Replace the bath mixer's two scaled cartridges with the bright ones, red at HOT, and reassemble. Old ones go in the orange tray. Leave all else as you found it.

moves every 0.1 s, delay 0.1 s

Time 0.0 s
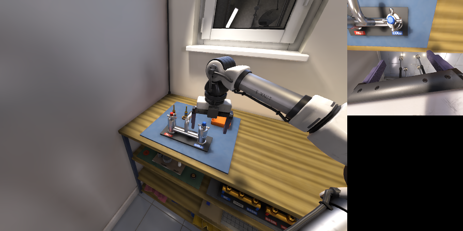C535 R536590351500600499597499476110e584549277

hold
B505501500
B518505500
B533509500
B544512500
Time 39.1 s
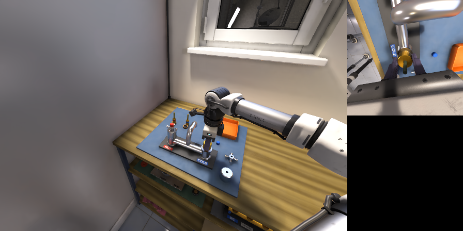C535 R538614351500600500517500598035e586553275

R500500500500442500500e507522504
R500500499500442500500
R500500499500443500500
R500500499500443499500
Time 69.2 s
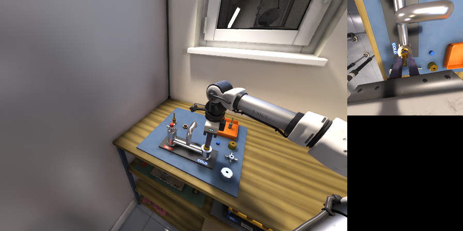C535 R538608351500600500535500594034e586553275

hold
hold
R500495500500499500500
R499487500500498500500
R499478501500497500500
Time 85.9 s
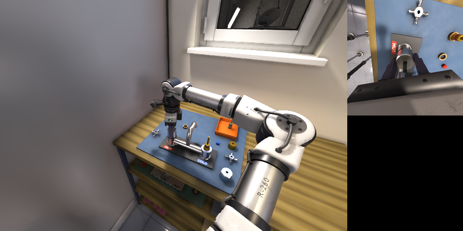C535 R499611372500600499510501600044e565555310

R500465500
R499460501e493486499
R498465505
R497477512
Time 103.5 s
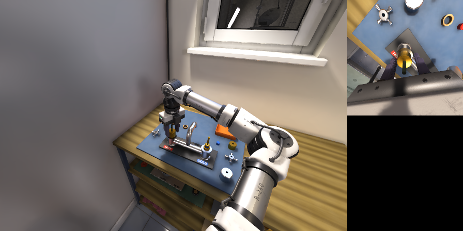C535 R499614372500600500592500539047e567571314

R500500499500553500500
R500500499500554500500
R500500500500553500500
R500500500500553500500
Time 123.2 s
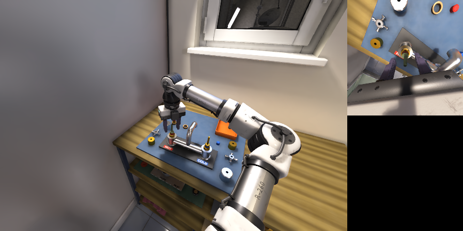C535 R499608371500600499594500535050e566568314

R500500500500500500460
R500500500500500500460
R500500500500500500460
R500500500500500500460
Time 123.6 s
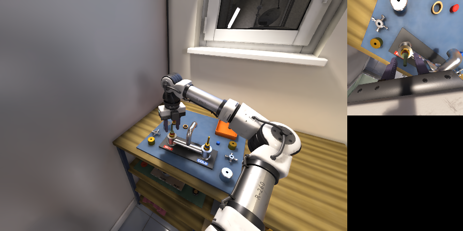C535 R499608371500600499594500535031e566568314

R500500500500500500470
hold
hold
hold
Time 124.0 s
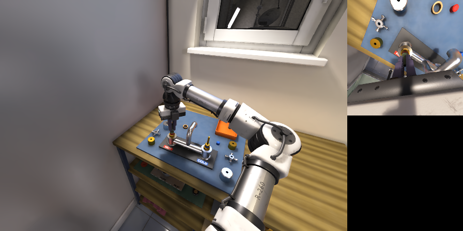C535 R499608371500600499594500535007e566568314

R500496500
R500489500
R500478500
R500466500501500500500
R504457501501502500500
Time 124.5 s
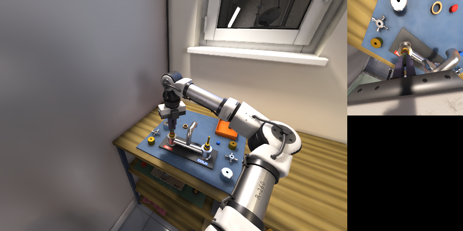C535 R499602371500600499594501535007e565565313

R512444503501505500500
R524453507500509500500
R536468511500512499500
R546482514500514499500
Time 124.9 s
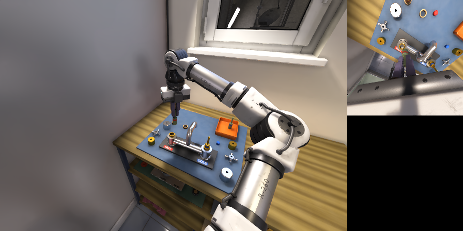C535 R506584374500600500597500526007e564555311

R552491516500515500500
R555499517500515500500
R555506517500514500500
R554510517500514499500
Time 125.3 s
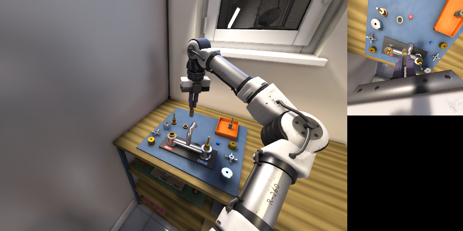C535 R531582381500600499600500502007e568555306

R553513516500514499500
R552516516500515499500
R552519515500515500500
R549524515501514500500
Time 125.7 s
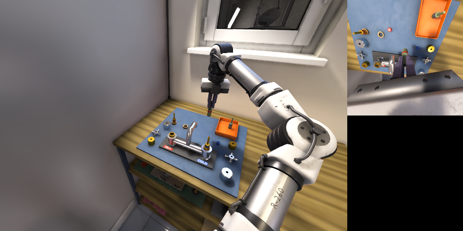C535 R550587387500600499599500483007e571559305

R545531514501514499500
R539538512500514499500
R530546509500514500500
R520548506500513500500
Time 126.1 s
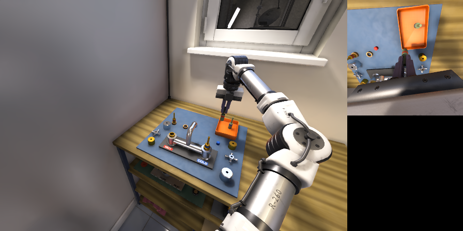C535 R570604393500600499592500461007e573566306

R512544503501511499500
R505534502501508499500
R501522501
R499511500
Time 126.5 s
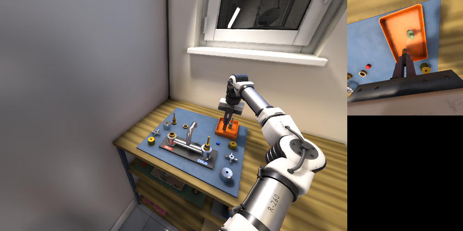C535 R573618394501600500587499450007e575573305

hold
hold
hold
R500501500499500501519
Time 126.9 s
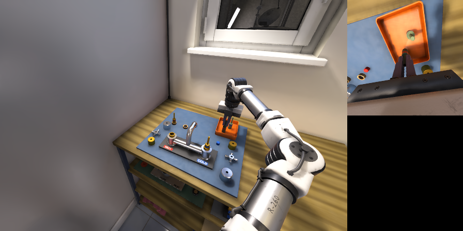C535 R573620394501600500587499450007e576574305

hold
R500500500500500500500
hold
R500500500
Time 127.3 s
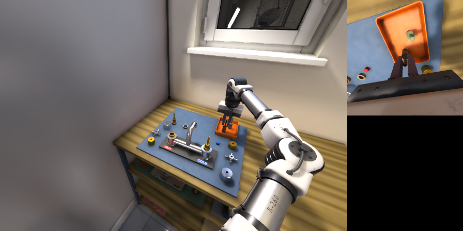C535 R573620394500600499587499450026e575574305

hold
R500494500500499500500
R500485500500497500500
R498476500500496500500
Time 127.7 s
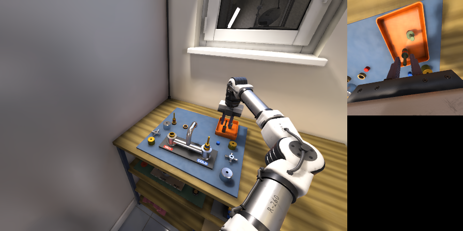C535 R573617394500600499588499452026e575572305

R496473501500495500500
R487476504500495500500
R471483508500494500500
R458489512500494500500
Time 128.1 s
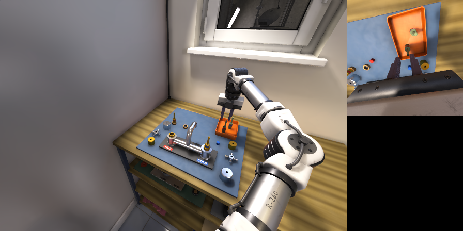C535 R567607396500600500591500459026e572567308

R450494514500494500500
R448498515500494500500
R447500515500494500500
R447502515500495500500
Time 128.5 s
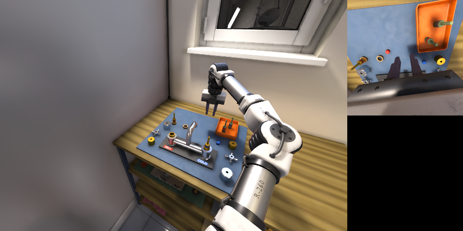C535 R545606402501600500594499467026e563566316

R447502515500495500500
R447503515500494500500
R447503515500494501500
R447504515500494501500
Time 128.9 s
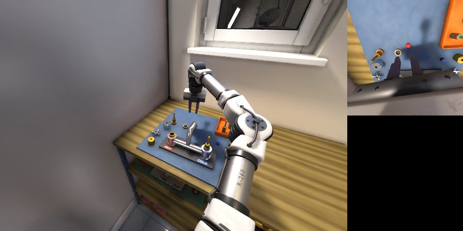C535 R523607408500600499597499475026e551567325

R448505515500494500500
R455506513500495500500
R466506509500496500500
R480504506500497500500
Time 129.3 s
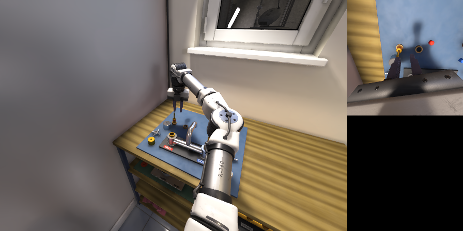C535 R504609413500600499598499482026e537567332

R491502503
hold
hold
hold
hold
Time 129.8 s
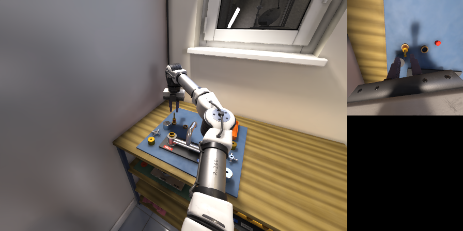C535 R502610414500600499599499483026e535568332

R501504500
R501510500
R501516500
R500518500
R500517501
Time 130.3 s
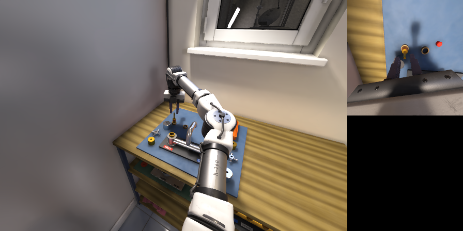C535 R502615414500600499599499483026e536570332

R500515500
R500511500
R500507500
hold
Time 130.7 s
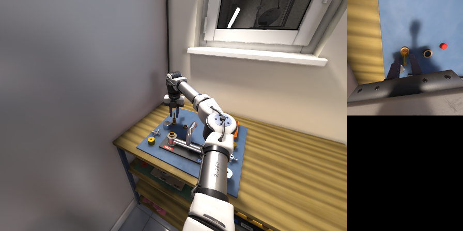C535 R502620414500600499599499483026e537573332

hold
hold
R500500500500500500474
R500500501
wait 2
